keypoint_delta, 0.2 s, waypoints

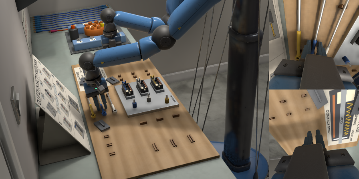R -176 796 1706, 0 100 0, -97 0 -22, 14. L -216 855 1348, 11 99 3, 96 -12 26, 22. Base. Camera 890, -4 50 86, 100 8 0

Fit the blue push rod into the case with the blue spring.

R500500500 L500500500478503494520497505 B500500500
